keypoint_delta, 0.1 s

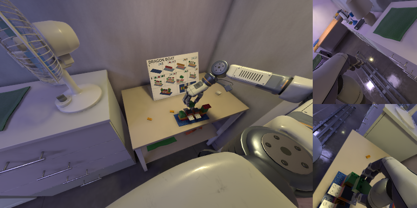R 203 451 410, 0 100 0, -98 0 -21, 26, tips 15 26 124, 24 67 125, 6 67 125, -10 42 56, -22 42 51. L -344 78 41, -1 100 -6, 100 2 4, 96, tips 15 12 123, 21 -106 124, 4 -106 125, -13 -107 122, -28 -104 102. Base. Head -29 48. Camera 600, 0 74 67, 100 0 0

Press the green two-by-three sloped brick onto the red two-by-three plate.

R514499503487500492513500508t502525492i499486496m500487495r500500501l500500500 L500500500 E500500
